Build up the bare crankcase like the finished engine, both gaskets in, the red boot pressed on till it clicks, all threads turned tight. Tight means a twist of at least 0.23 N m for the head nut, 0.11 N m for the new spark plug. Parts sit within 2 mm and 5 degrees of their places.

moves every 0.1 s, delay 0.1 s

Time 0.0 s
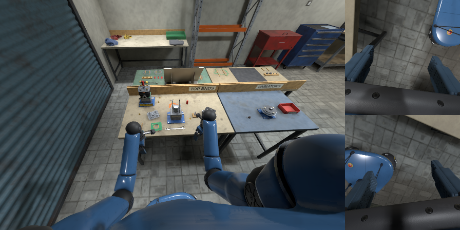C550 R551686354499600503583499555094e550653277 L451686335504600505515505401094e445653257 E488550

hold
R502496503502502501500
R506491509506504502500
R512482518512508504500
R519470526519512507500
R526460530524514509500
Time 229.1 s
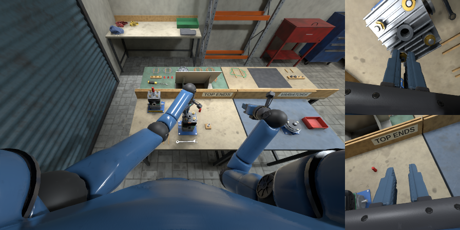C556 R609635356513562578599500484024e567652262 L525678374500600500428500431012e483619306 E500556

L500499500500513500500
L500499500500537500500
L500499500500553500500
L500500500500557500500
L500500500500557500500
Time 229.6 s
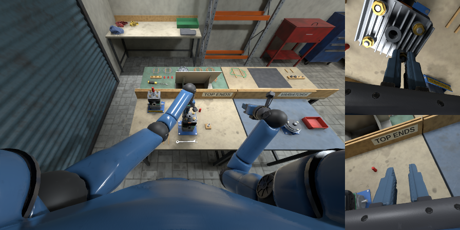C556 R609635356513562578599500484024e567652262 L525678374500600500401500483012e483619306 E500556

L500500500500558500500
L500500500500558500500
L500500500500557500500
L500500500500557500500
L500500500500558500500
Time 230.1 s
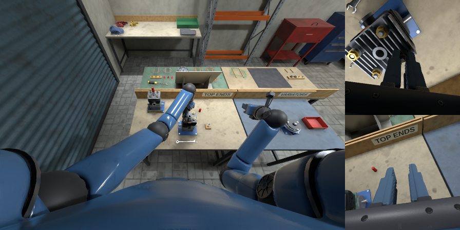C556 R609635356513562578599500484024e567652262 L525678374500600500440500580012e483619306 E500556

L500500500500558500500
L500500500501557500500
L500500500501558500500
L500500500500558501500
L500500500500558501500
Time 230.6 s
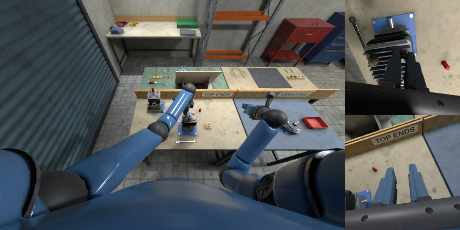C556 R609635356513562578599500484024e567652262 L525678374500600500544500590012e483619306 E500556

L500500500500557500500
L500500500500557500500
L500500500500558500500
L500500500500545500500
L500500500500522500500
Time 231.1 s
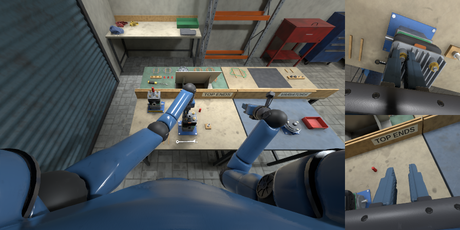C556 R609635356513562578599500484024e566652262 L525678374500600500600500505012e483619306 E500556

L500500499500507500500
hold
hold
L500500499500501500510
L500500499500501500506
hold
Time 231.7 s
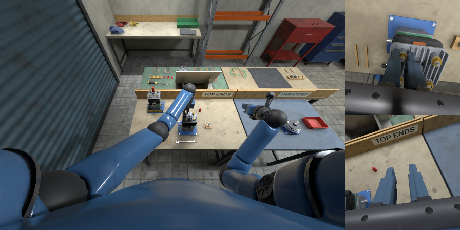C556 R609635356513562578599500484024e567652262 L525678374500600501600500494013e483619305 E500556

L500499500
L500499500500489500500
L500499500500468500500
L500500500500453500500
L500500500500449500500
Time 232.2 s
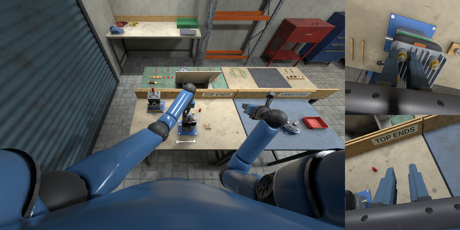C556 R609635356513562578599500484024e566652262 L525678374500600500599500516019e483619306 E500556

L500499500500449500500
L500499500500449500500
L500500500500449500500
L500500500500448500500
L499499500500448500500
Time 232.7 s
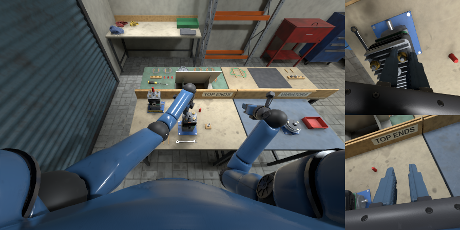C556 R609635356513562578599500484024e566652262 L525679374500600500542500591019e483619306 E500556

L499499500500449500500
L500500499500449500500
L500500499500449500500
L500500500501449500500
L500500500501449500500
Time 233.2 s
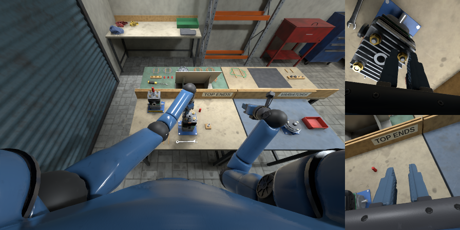C556 R609635356513562578599500484024e567652262 L525678374500600500448500585019e483619306 E500556

L500500499500448499500
L500499500500448499500
L500499500500460500481
L500500500500482500500
L500500500500496500500
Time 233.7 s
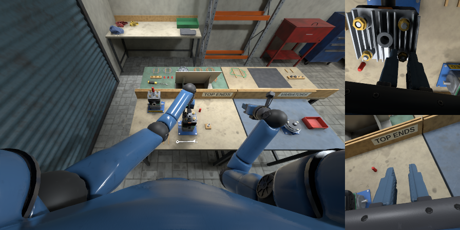C556 R609635356513562578599500484024e567652262 L525678374500600501401500510019e483619306 E500556

hold
hold
hold
L500499500500510500500
L500499500500526500500
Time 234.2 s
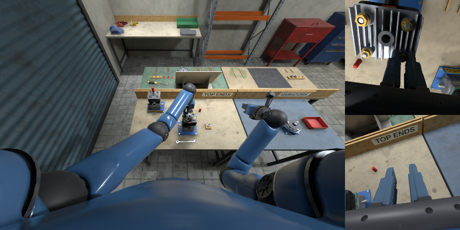C556 R609635356513562578599500484024e567652262 L525679374500600500400500506013e483619306 E500556

L500499499500529500500
L500499499500516500500
hold
hold
L500499500500500500510
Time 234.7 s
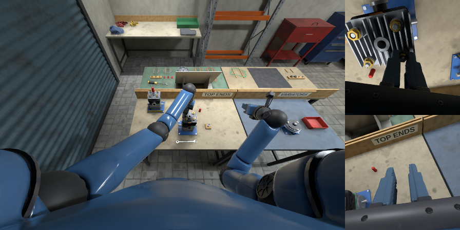C556 R609635356513562578599500484024e567652262 L525679374500600500407500537013e483619305 E500556

L500499500500500500506
hold
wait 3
L500499499
L500493499
L500486499500499500500
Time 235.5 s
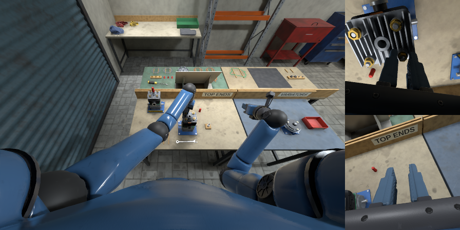C556 R609635356513562578599500484024e566652262 L525678374500600501407500537019e483619306 E500556

L502481499500492500500
L504480497500483500500
L508484494500471500500
L511492491500459500500
L512496490499453500500
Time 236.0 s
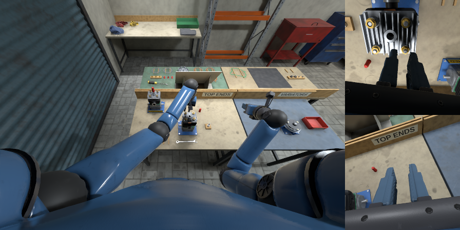C556 R609635356513562578599500484024e567652262 L527669373500600501401500512019e484619305 E500556

L512498489499451500500
L513498489500450500500
L512497489500450500500
L511496489500450500500
L512495489500450500500
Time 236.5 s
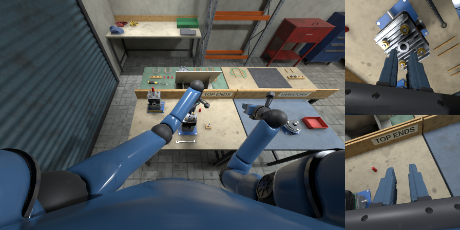C556 R609635356513562578599500484024e566652262 L533668367500600500431500427019e487619302 E500556

L512495489500452500500
L510494490500456500500
L507496492500467500500
L504497495500479499500
L502499498500490499500
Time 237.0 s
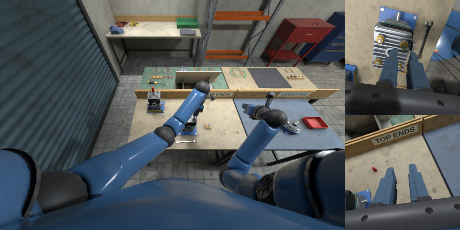C556 R609635356513562578599500484024e566652262 L539665361500600500507500400019e490620300 E500556

L500499499500497500500
hold
L500500500
hold
L500501500
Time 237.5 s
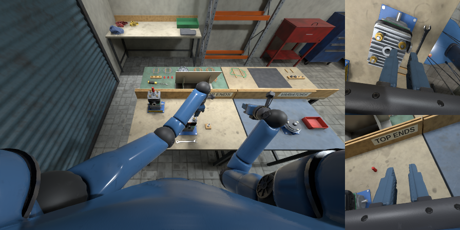C556 R609635356513562578599500484024e567652262 L540665361500600500516500401019e490620300 E500556

L500507500
L500515500
L499521500
L499523500
L500520500
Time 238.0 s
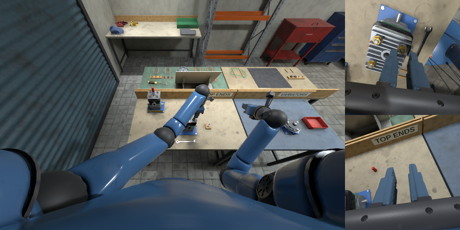C556 R609635356513562578599500484024e567652262 L540671361500600500516500401019e490621299 E500556

L500514500500500500490
L500507499
hold
L500499500
L500499500500504500500
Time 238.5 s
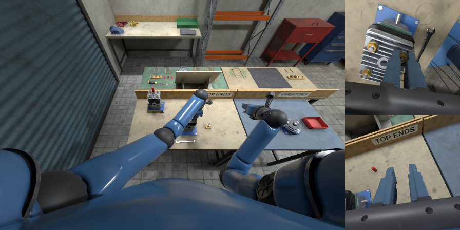C556 R609635356513562578599500484024e566652262 L539678361500600500516500401012e489621299 E500556

L500499500500524500500
L500499500500546500497
L500499500500556500497
L500499500500558500497
L500499500500558500497
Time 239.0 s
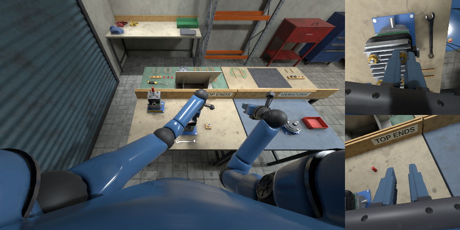C556 R609635356513562578599500484024e566652262 L540678361500600500459500409012e489621299 E500556

L500499500500558500497
L500499500500558500497
L500499500500558500497
L500499500500557500497
L500499500500557500497
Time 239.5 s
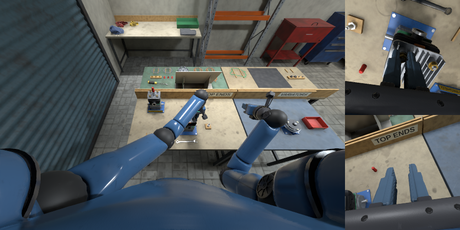C556 R609635356513562578599500484024e567652262 L540678361500600500400500496012e489621299 E500556

L500499500500558500497
L500498500500558500497
L500498500500557500497
L500498500500558500497
L500498500500558500505
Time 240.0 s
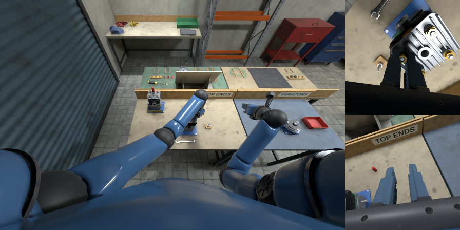C556 R609635356513562578599500484024e566652262 L539678361500600500451500587012e489622298 E500556

L500498500500558500500
L500498500500558500500
L500498500500558500500
L500498500500557500500
L500498500500557500500
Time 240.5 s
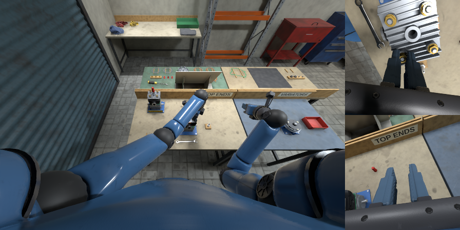C556 R609635356513562578599500484024e566652262 L539678361500600500556500583012e489621299 E500556

L500498500500558500500
L500498500500558500500
L500498500500558499500
L500498500500554499510
L500498500500533500507
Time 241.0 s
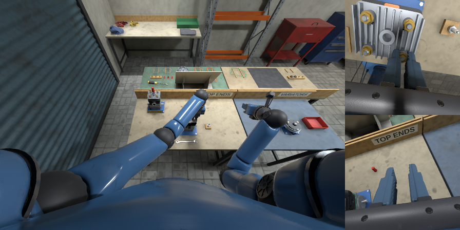C556 R609635356513562578599500484024e566652262 L539678361500600500599500488012e489621299 E500556

L500498500500511500500
hold
L499501499500496500500
L500501499500476500500
L500500499500454500500
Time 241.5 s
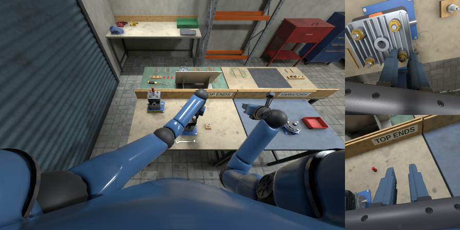C556 R609635356513562578599500484024e566652262 L540677361500600500592500461019e489621299 E500556

L500500500500445500500
L500500500500443500500
L500499500500443500500
L499500499500443500500
L499500499500443500500
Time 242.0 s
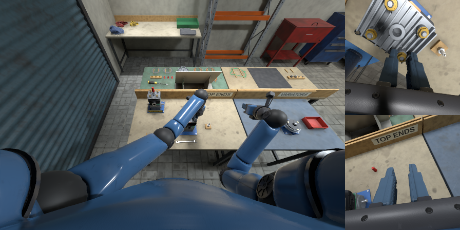C556 R609635356513562578599500484024e566652262 L540677361500600500583500556019e489621299 E500556

L500500500500443500500
L500499500500443500500
L500499500500442500500
L500500500500443500500
L500500500500443500500
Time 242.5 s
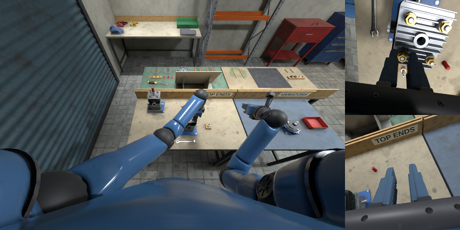C556 R609635356513562578599500484024e567652262 L540677361500600500488500599019e489622299 E500556

L500499500500443500500
L500499500500443500500
L500500499500443500500
L500500499500443500500
L500500500500443500500
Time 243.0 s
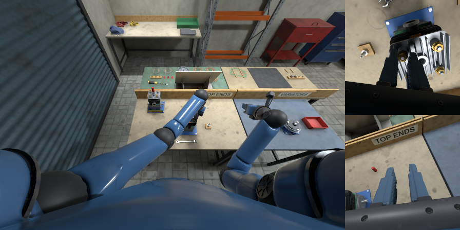C556 R609635356513562578599500484024e567652262 L540677361500600500407500536019e489621299 E500556

L500499500500443500500
L500499500500443499500
L500500500500443499500
L499500500500443500500
L499499500500443500500
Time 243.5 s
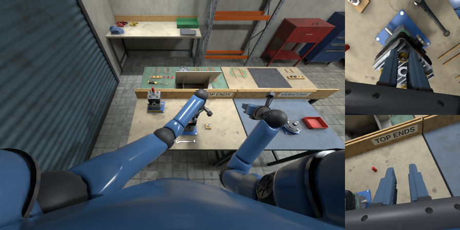C556 R609635356513562578599500484024e566652262 L540677361500600500425500434019e489621299 E500556

L500500499500443500500
L500500499500447500500
L500500500500467500500
L500500500500488500500
hold
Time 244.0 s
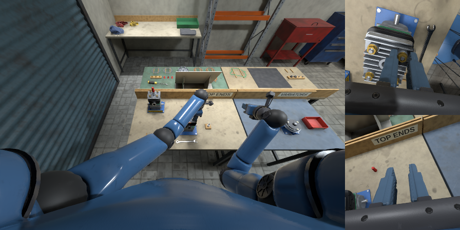C556 R609635356513562578599500484024e566652262 L540677361500600500509500400019e489621299 E500556

hold
L500499500500501500490
hold
hold
hold
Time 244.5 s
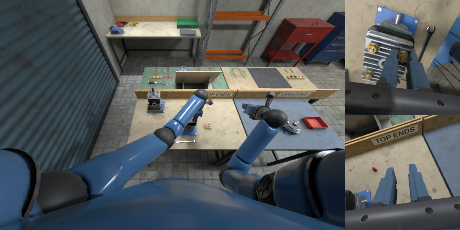C556 R609635356513562578599500484024e567652262 L540677361500600500510500401019e489621299 E500556

hold
hold
L500500500500504500497
L500500500500524500497
L500500500500546500497
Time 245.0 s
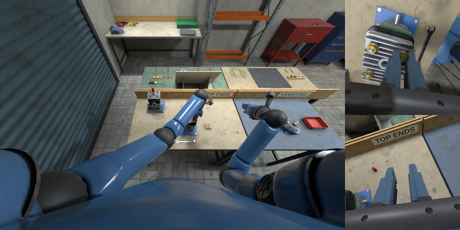C556 R609635356513562578599500484024e567652262 L540677361500600500508500400012e489621299 E500556

L500500500500555500497
L500500500500557500505
L500500500500557500500
L500500500500557500500
L500500500500557500500
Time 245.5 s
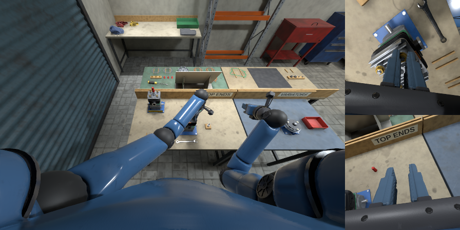C556 R609635356513562578599500484024e567652262 L540677361500600500421500439012e489621299 E500556

L500500501500557500500
L500500501500557500500
L500500501500557500500
L500500501500557500500
L500500500500557500500
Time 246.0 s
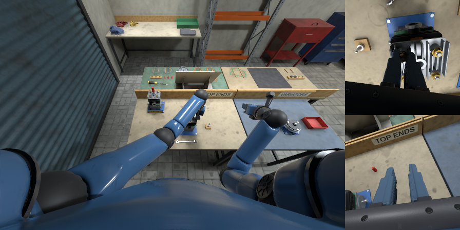C556 R609635356513562578599500484024e567652262 L540677361500600500409500542012e489621299 E500556

L500500500500557500500
L501500500500557500500
L501500500500557500500
L501500500500557500500
L501500500500557500500
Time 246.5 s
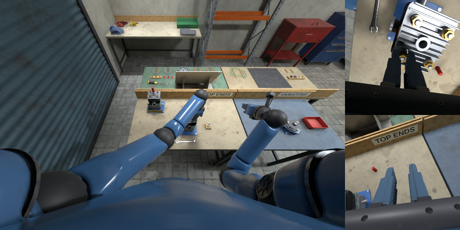C556 R609635356513562578599500484024e567652262 L540677361500600500495500600012e490621299 E500556

L501500500500557500500
L500500500500558500500
L500500500500558500500
L500500500500557500500
L500500500500557500500
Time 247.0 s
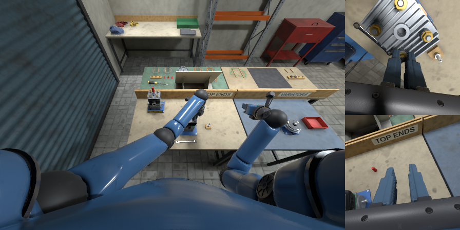C556 R609635356513562578599500484024e567652262 L540678361500600500587500550012e489621299 E500556

L500500500500557500500
L500500500500553500510
L500500500499533500507
hold
L500500500500501500500
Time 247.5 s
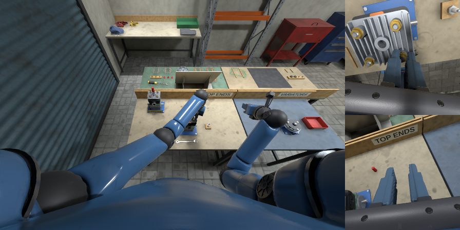C556 R609635356513562578599500484024e567652262 L540678361500600500592500460012e489621299 E500556

hold
hold
L500500499500496500500
L500500499500476500500
L500500500500454500500
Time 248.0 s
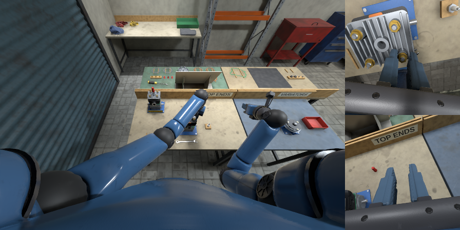C556 R609635356513562578599500484024e566652262 L540678361500600500592500461019e489621299 E500556

L500499500500445500500
L500499500500443500500
L500500500500443500500
L500500500500443500500
L499500499500443500500
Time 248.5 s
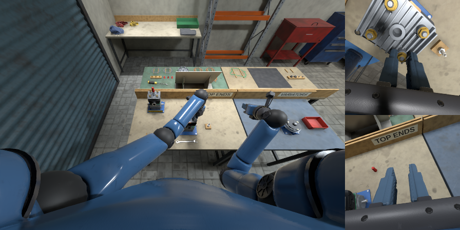C556 R609635356513562578599500484024e566652262 L540678361500600500583500556019e489621299 E500556

L499500499500443500500
L500499500500443500500
L500499500500443500500
L500500500500443500500
L500500500500442500500
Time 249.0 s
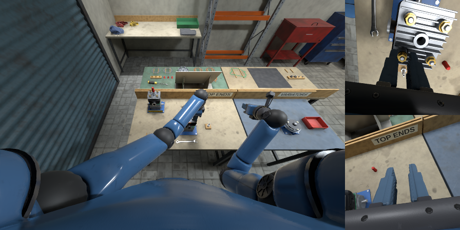C556 R609635356513562578599500484024e567652262 L540678361500600500489500599019e489622299 E500556

L500499500500443500500
L500499500500443500500
L500500500500443500500
L500500499500443500500
L500500499500443500500
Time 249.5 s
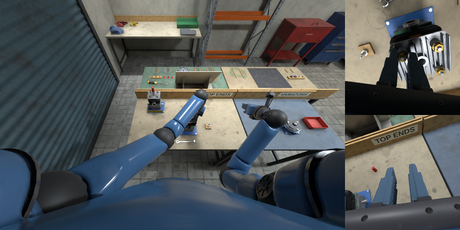C556 R609635356513562578599500484024e567652262 L540678361500600500407500536019e489621299 E500556

L500500500500443500500
L500499500500443500500
L500499500500443500500
L500500500500443500500
L500500500500443500500
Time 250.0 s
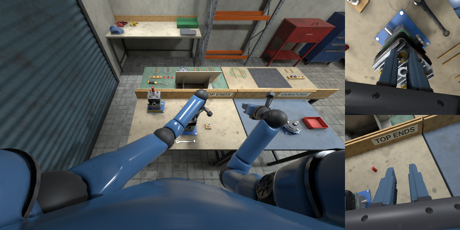C556 R609635356513562578599500484024e566652262 L540678361500600500425500434019e489621299 E500556

L499500499500443500500
L499500499500447500490
L500500500500467500500
hold
L500499500501498500500
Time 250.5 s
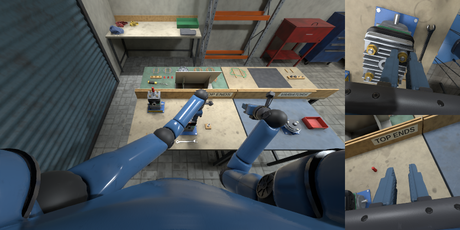C556 R609635356513562578599500484024e567652262 L540678361500600500509500400013e489621299 E500556

L500499500501504500500
L500499500500525500497
L500499500500546500497
L500499500500555500497
L500499500500557500497
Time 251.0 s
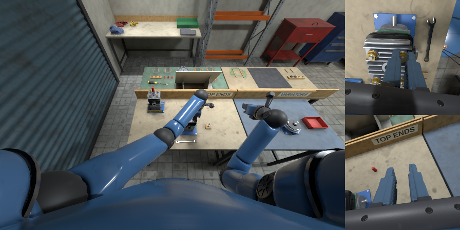C556 R609635356513562578599500484024e566652262 L540678361500600500474500403012e489622299 E500556

L500499500500557500505
L500499500500557500500
L500499500500557500500
L500499500500557500500
L500499500500557500500
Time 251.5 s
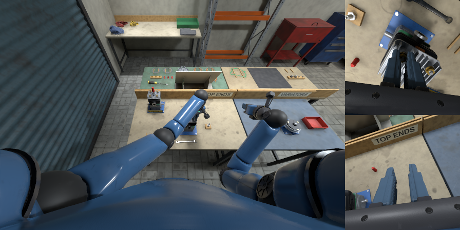C556 R609635356513562578599500484024e567652262 L540678361500600500402500478012e489622299 E500556

L500499500500557500500
L500499500500557500500
L500499500500557500500
L500499500500557500500
L500499500500557500500
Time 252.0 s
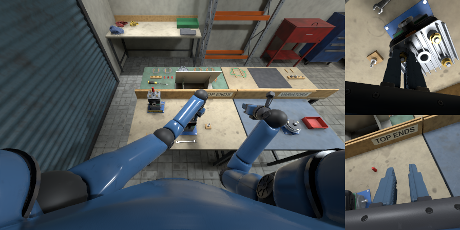C556 R609635356513562578599500484024e566652262 L540678361500600500435500576012e489622299 E500556

L500499500500557500500
L500499500500557500500
L500499500500557500500
L500499500500557500500
L500499500500557500500
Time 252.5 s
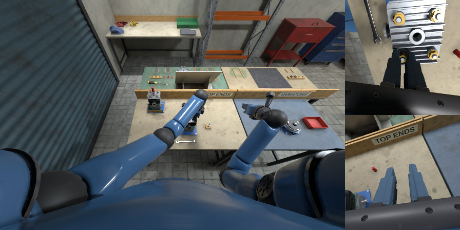C556 R609635356513562578599500484024e567652262 L540678361500600500538500593012e489621299 E500556

L500499500500557500500
L500499500500557500500
L500499500500557500500
L500499500500557500500
L500499500500553499500
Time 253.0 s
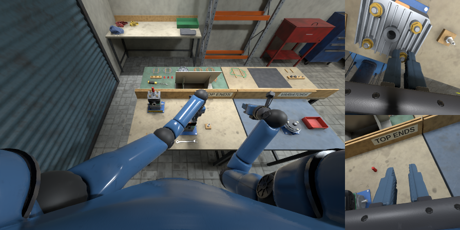C556 R609635356513562578599500484024e566652262 L540678361500600500600500509012e489621299 E500556

L500499500500533499500
L500499500500512500500
hold
hold
L500499500501499500510
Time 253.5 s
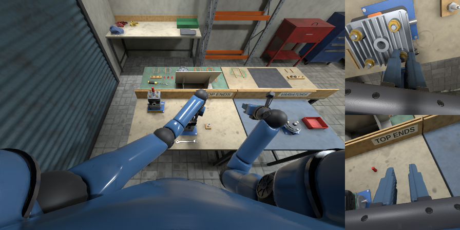C556 R609635356513562578599500484024e567652262 L540678361500600500591500459012e489621299 E500556

L500499500501499500507
L500499500500500500500
hold
hold
hold
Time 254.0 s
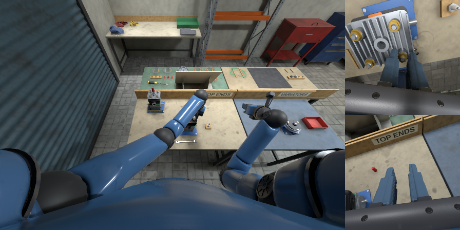C556 R609635356513562578599500484024e567652262 L540678361500600500591500459019e489621299 E500556

L500501499500496500500
L500501499500476500500
L500500500500454500500
L500499500500445500500
L500499500500443500500
